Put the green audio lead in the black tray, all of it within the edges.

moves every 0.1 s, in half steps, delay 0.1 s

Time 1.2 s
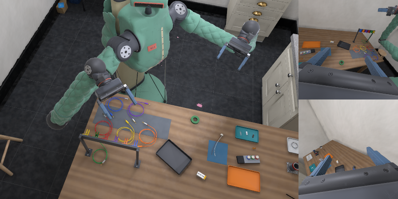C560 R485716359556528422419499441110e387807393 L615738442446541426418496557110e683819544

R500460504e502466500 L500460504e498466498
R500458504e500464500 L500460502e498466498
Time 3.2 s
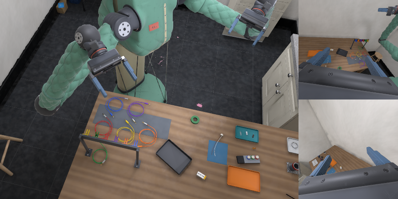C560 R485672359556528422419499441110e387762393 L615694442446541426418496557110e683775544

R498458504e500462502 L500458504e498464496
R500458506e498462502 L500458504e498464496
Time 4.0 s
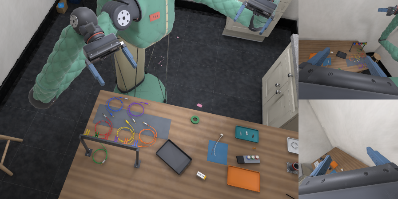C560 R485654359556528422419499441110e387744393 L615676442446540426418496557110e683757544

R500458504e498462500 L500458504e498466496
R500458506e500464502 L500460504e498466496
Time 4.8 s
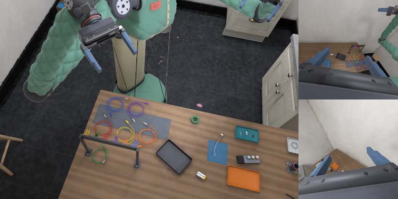C560 R485637359556528422419499441110e388728393 L615659442446541426418496557110e683740544

R500480504e498486502 L500482504e498488496
L500488504
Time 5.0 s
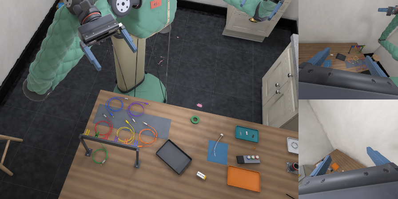C560 R485635359556528422419499441110e388726394 L615657442446540426418496557110e683737545

hold
hold
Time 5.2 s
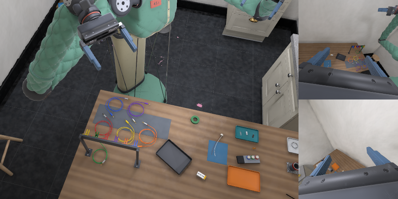C560 R485635359556528422419499441110e388725393 L615657442446541426418496557110e683736545

hold
hold
Re490494506
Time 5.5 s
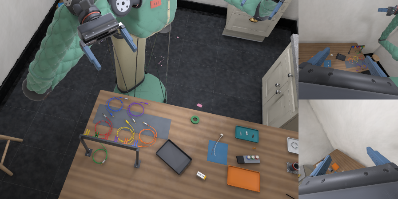C560 R485635359556528422419499441110e388725393 L615657442446541426418496557110e683736545

Re476486515
Re471482519
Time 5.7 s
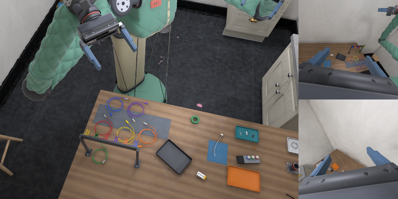C560 R485635359556528422419499441110e386723395 L615657442446541426418496557110e683736545

Re473482517
Re475482517
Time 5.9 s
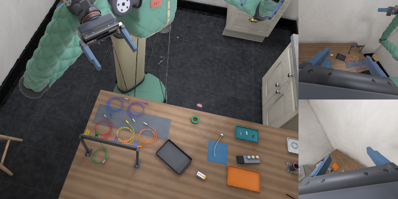C560 R485635359556528422419499441110e384722396 L615657442446541426418496557110e683736545

Re475482517
Re478482515
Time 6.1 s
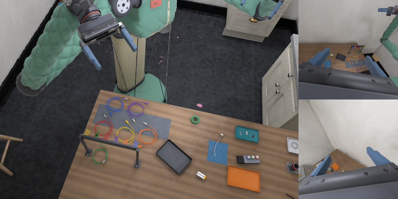C560 R485635359556528422419499441110e382721398 L615657442446541426418496557110e683736545

Re478486515
Re478486515
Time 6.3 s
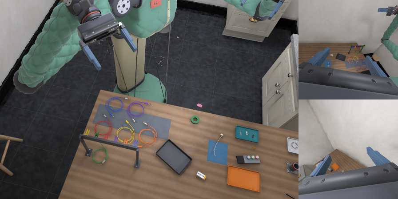C560 R485635359556528422419499441110e379719399 L615657442446541426418496557110e683736545

Re482484513
Re482482513
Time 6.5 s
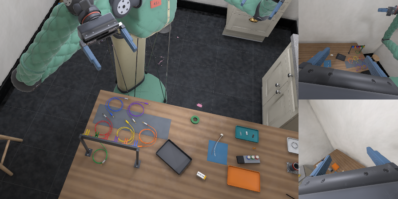C560 R485635359556528422419499441110e377718401 L615657442446541426418496557110e683736545

Re484480513
Re484484513
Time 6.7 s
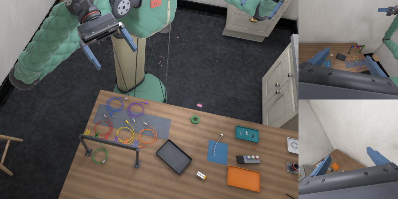C560 R485635359556528422419499441110e374715403 L615657442446540426418496557110e683736545

Re484486513
Re486486510
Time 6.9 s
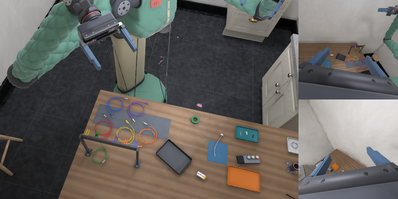C560 R485635359556528422419499441110e373714404 L615657442446540426418496557110e683736545

R500496504500500500460e488486508
R508502504500494496460e490500510
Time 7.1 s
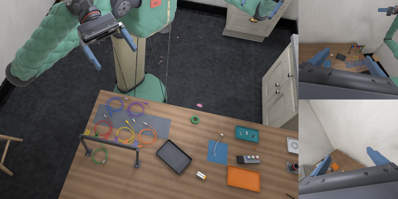C560 R485634359556528422419499441110e372713405 L615657442446540426418496557110e683736545

R524512501502486490460
R536524497502480486460
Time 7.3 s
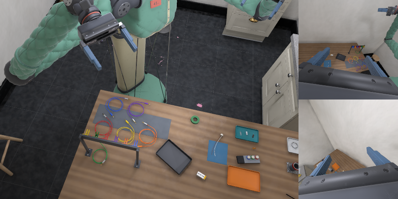C560 R486635359558527423420500440105e371713406 L615657442446540426418496557110e683736545

R544532495503474482460
R544534497505472478460
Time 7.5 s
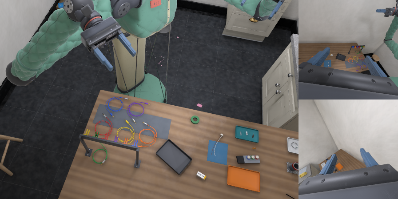C560 R490638358565525428425505434070e371718407 L615657442446541426418496557110e683736545

R542532499503472474460
R538530501503474472481
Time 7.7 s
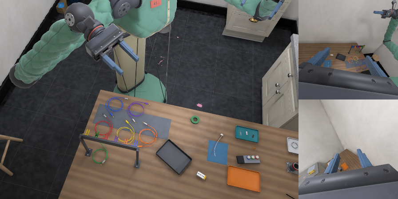C560 R496643357576519438435514425032e373728409 L615657442446541426418496557110e683736545

R534526503505476472500
R528524503505476472500
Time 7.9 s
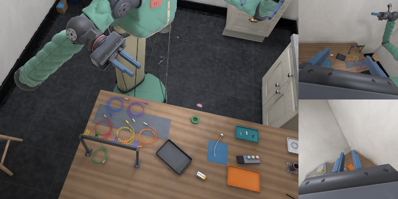C560 R500647356583511446445522420024e374735411 L615657442446541426418496557110e683736545

R524524503505478470500e517562519
R518522503505482470500
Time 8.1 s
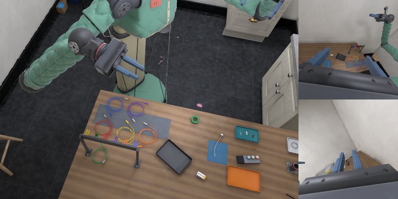C560 R503649356587505452452527417024e375739412 L615657442446541426418496557110e683736545

R512518504505484468500
R506518502507484466500
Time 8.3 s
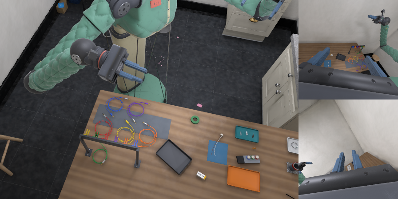C560 R505652356591496458462534414024e377746414 L615657442446541426418496557110e683736545

R502514500507486466500
R496514500507488466500
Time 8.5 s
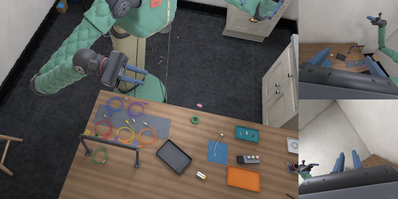C560 R506654356592485463472541413024e381756417 L615657442446541426418496557110e683736545

R490514500507490464500
R486512498509492464500
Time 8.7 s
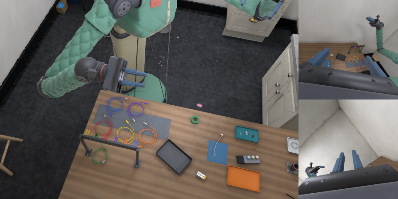C560 R505656355591474467482547413024e386765420 L615657442446541426418496557110e683736545

R482512497509494466500
R478514497509496466500e551568530
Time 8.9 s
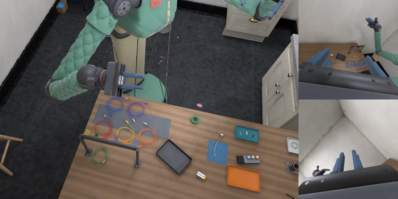C560 R504658355587463468491552415024e393774423 L615657442446541426418496557110e683736545

R472516495509496464500e553568536
R466516493511498464500e569574536
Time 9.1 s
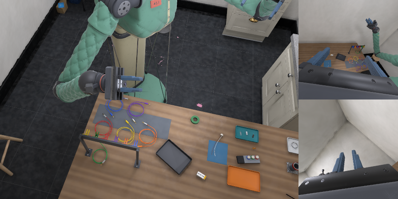C560 R501660354582453468500555417024e398782427 L615657442446541426418496557110e683736545

R464516491511500464500
R464516491511500466500
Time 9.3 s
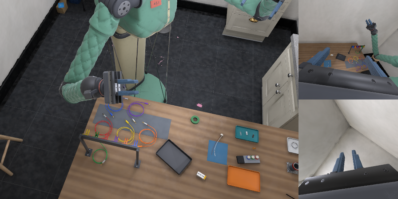C560 R497662352573441466510559420024e409795434 L615657442446541426418496557110e683736544

R460518489513502466500
R454522490513502466500
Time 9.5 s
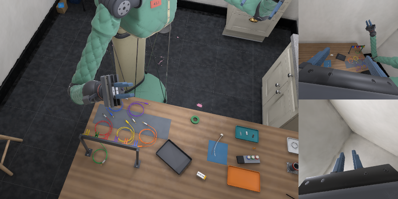C560 R493664351567435464516560421024e414798436 L615657442446541426418496557110e683736544

R450524490513504464500
R450524490515504465500
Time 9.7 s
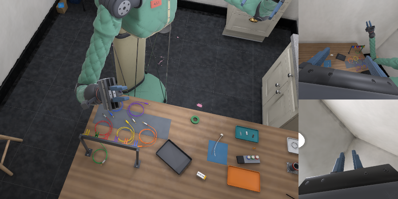C560 R488667350558429460523561425024e422805441 L615657442446541426418496557110e683736544

R450528488515504467500
R448530488515506467500
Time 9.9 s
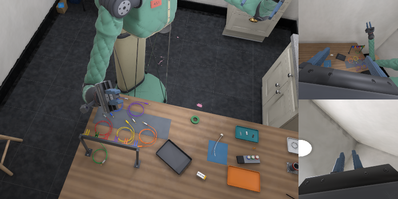C560 R482671348545424454532562428024e431811449 L615657442446540426418496557110e683736544

R446534488517506465500
R446536490517506467500
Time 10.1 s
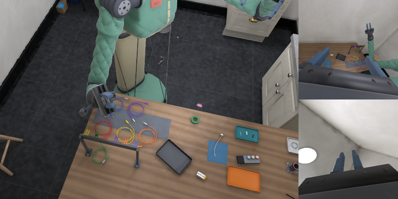C560 R477674346537422450537562431024e433813452 L615657442446541426418496557110e683736544

R444540490517508467500
R446540490517508467500
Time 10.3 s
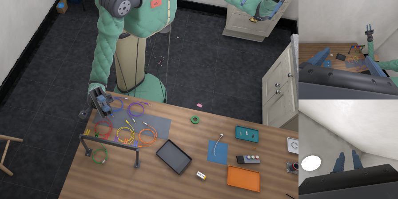C560 R469680344523422442545561435024e434816459 L615657442446540426418496557110e683736544

R448544490519506467500
R446548492519506467500
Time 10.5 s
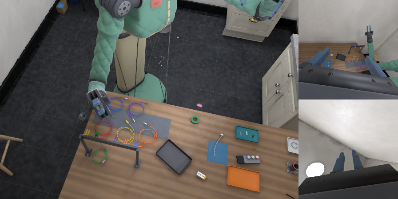C560 R464685342512424437550560438024e430816464 L615657442446540426418496557110e683736544

R446550494519508469500e475498533
R450552494521508469500e477498529
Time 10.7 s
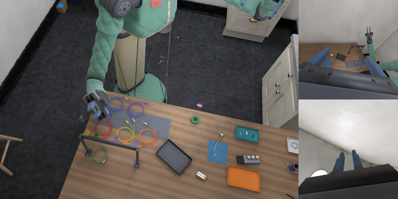C560 R459689342504427432555558440024e430816466 L615657442446540426418496557110e683736544

R452552496521506469500e491502524
R454556496521506469500e499504524
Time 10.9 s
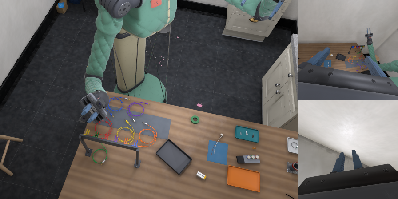C560 R452697340491434425561555444024e426816472 L615657442446540426418496557110e683736544

R456558497523506469500e501504522
R460560501523504471500e505506522
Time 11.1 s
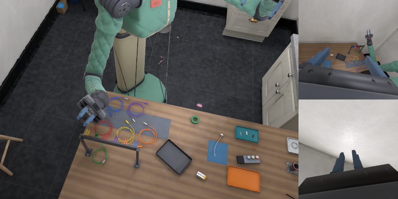C560 R447703340482442421566552447024e425816475 L615657442446540426418496557110e683736544

R462560503523504471500e505506520
R466560503523504471500e505504518
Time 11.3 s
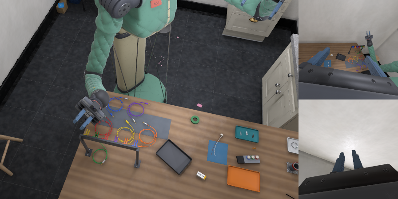C560 R444709339477449417570550450024e425817477 L615657442446540426418496557110e683736544

R468564505523504471500e509504518
R474564507525504471500e511504516
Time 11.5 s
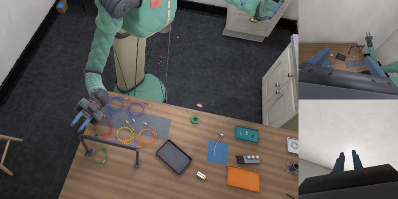C560 R440716339471459413575547453024e425817480 L615657442446540426418496557110e683736544

R478562509525504473500e508504512
R482562513525502473500e508504512
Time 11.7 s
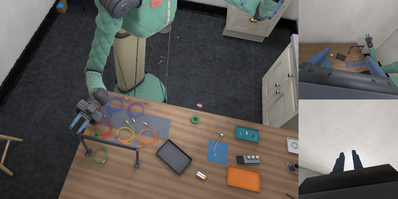C560 R437723340466471411579542456024e425818483 L615657442446540426418496557110e683736544

R486562514525500473500e508504512
R493564516527500473500e508504510
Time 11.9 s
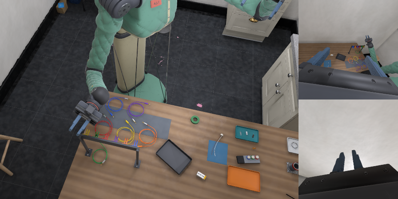C560 R435732341463486408584537460024e426818487 L615657442446540426418496557110e683736544

R497564518527500473500e508504508
R501562522527498473500
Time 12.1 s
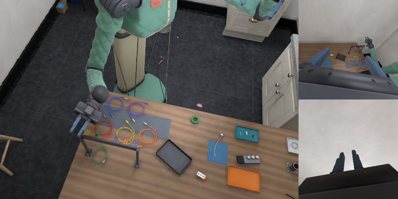C560 R434738342462496408587533463024e426818488 L615657442446540426418496557110e683736544

R505558524529496475500
R509556528529496477500
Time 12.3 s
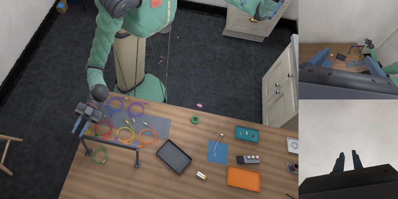C560 R434745345463510408590528467024e427819490 L615657442446540426418496557110e683736544

R513558530529496477500
R517554533529494477500
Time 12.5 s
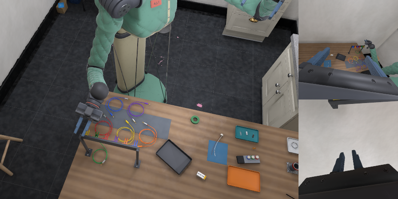C560 R435752347466523409593523471024e427819491 L615657442446540426418496557110e683736544

R521550537529492477500e504500502
R523546539529492479500e502500500
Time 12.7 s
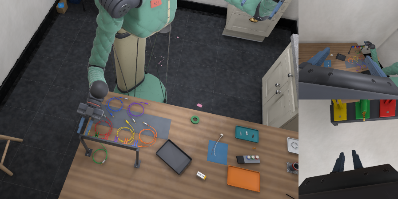C560 R438760352472539412596516477024e428819494 L615657442446540426418496557110e683736544

R527546543531492479500e490496498
R530542547531490481500e476492499
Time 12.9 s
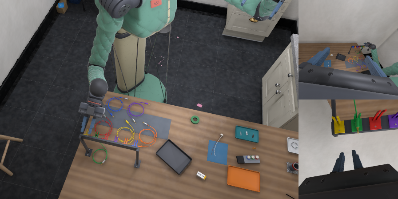C560 R440764355477548415597512480024e428819494 L615657442446540426418496557110e683736544

R530538551531488483500e484494501
R528532547528490485500
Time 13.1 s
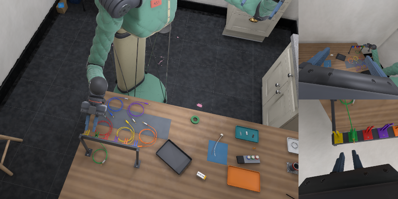C560 R444769360484559421599507485024e425818496 L615657442446540426418496557110e683736544

R523524541524492487500
R515514526516494491500
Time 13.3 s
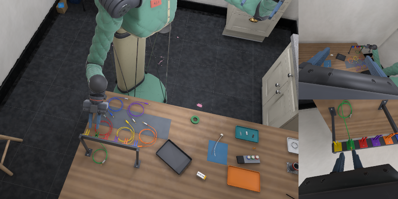C560 R448774366492569428600502490024e426818497 L615657442446540426418496557110e683736544

R506504512
hold
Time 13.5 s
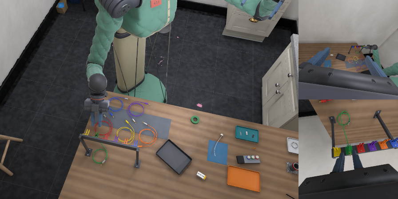C560 R449775368495573431600500492024e426818497 L615657442446540426418496557110e683736544

hold
hold
hold
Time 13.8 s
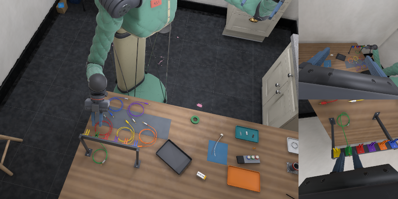C560 R449775368495573432600500492024e426818497 L615657442446540426418496557110e683736544

hold
R498496504
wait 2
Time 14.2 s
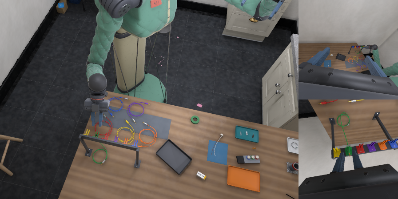C560 R449775369495573432600500492024e426818497 L615657442446540426418496557110e683736544

R498498500
R498506490498502500500
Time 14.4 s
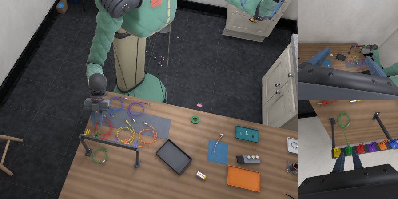C560 R449775369495573432600500492024e426818497 L615657442446540426418496557110e683736544

R497514478496502500500
R497518472496504500500
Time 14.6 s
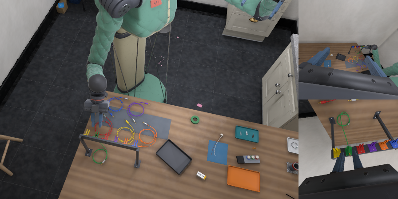C560 R449776367494572431600500492024e426818497 L615657442446540426418496557110e683736544

R495520470496506502500
R495518472496504502500
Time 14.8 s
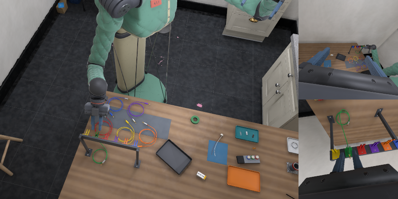C560 R448779362492571430599500489024e428819496 L615657442446540426418496557110e683736544

R497514478496502500500
R498506488
